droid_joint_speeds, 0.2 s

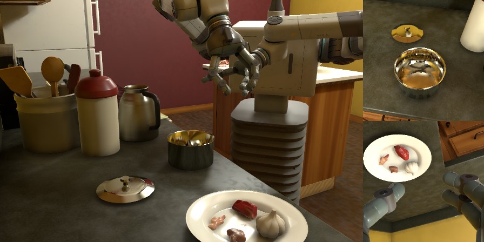R joints 131 18 -130 63 -38 51 88, 731 -12 252, 38 41 -83, -53 83 16, 42, tips 0 -30 146, 12 29 147, -12 29 147. L joints 116 30 -96 116 -133 49 -18, 553 -96 215, 71 -56 -43, -62 -79 0, 126, tips 0 93 134, 12 -92 135, -12 -92 135. Torso joints 245. Camera 1546 141 410, -90 -33 -29, -34 94 -1

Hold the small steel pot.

[0.05, 0.09, 0.14, 0.11, -0.21, 0.01, 0.14, 0.66, 0.000, 0.000, 0.000, 0.000, 0.000, 0.000, 0.000, 0.000, 0.000, -0.16, 0.04, 0.23, 0.07, -0.03, 0.19, -0.14, 0.00, 0.000, 0.000, 0.000, 0.000, 0.000, 0.000, 0.000, 0.000, 0.000, -0.071]
